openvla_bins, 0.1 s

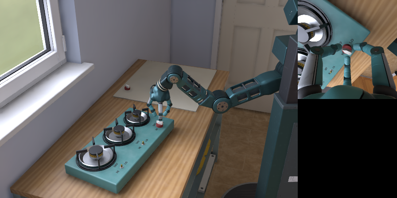R 52 77 1672, 1 87 50, 88 23 -41, 36, tips 0 -25 151, 23 13 151, -24 14 151. Base. Camera 1004, -1 -87 -49

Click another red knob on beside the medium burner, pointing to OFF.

130 118 144 127 138 132 79 128 128 128 128 128 128 128 128 128 128 128 128
